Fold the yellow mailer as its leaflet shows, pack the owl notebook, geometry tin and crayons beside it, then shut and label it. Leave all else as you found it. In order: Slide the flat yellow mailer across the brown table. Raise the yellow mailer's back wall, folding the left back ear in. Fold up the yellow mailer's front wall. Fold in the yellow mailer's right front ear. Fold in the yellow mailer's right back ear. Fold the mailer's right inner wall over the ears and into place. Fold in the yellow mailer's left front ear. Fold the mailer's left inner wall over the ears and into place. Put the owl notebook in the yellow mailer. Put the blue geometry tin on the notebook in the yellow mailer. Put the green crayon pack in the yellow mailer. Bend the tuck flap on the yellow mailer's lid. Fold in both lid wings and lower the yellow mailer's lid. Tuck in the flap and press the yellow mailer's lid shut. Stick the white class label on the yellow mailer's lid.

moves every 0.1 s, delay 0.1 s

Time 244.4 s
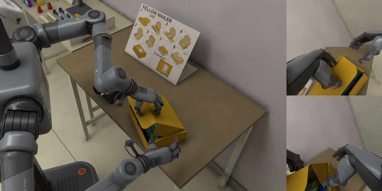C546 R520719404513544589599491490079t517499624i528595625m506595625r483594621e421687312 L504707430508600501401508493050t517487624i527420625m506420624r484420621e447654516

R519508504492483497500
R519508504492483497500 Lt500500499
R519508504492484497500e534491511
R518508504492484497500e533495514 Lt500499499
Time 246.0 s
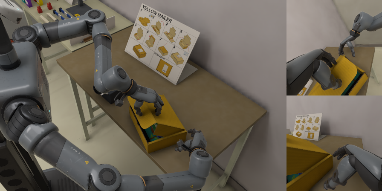C546 R541739419458576549568491573083t517497624i528597625m506597625r483596621e468686345 L504707430508600501401508493050t517487623i527420625m506420624r484420621e447654516

R489505505
R492502501 Lt501498501
hold
Ri500498500
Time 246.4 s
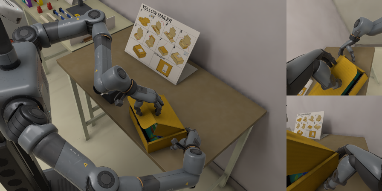C546 R538741422458576549569491572084t517497624i528598625m506597625r483596621e467686343 L504707430508600501401508493050t517486624i527420625m506420624r484420621e447654516

hold
Ri500497500 Lt500499500
L500500500500500499500
L499504500501499494500
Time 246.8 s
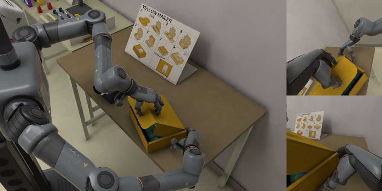C546 R538741422458576549569491572084t517497624i528598624m506597625r483596621e467686343 L504707430509600501401509493049t517486624i527420625m506420624r484420621e447654516

Ri500497500 L498509499501498487500t500499499e501505500
L498513499501498483500e502507499
Ri500496501 L499516500502499482500e502511497
L502520501502500486500e502512496
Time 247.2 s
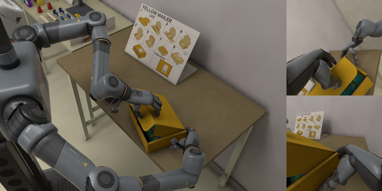C546 R538741422458576549569491572084t517497624i528598624m506597625r483596621e467686343 L504710430528596503404528491050t516487623i527420625m506420624r484420621e448656516

L507521502501500491500
L509520504500500495500
L509519504t501496500
Ri500495501 L506517502500500495500
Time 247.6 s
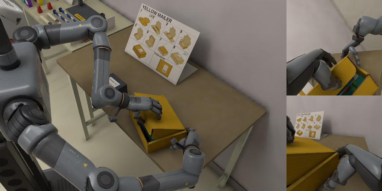C546 R538741422458576549569491572084t517497624i528597624m506597625r483596621e467687343 L507719431539592504408539491052t517489623i527420625m506420624r484420621e448662514

L501516501501500491500t501495500
R499500500 L495514500501500490500t501494500e502508493
L493511499501500490500e502509492
L491507498501500489500t500494500e501510494
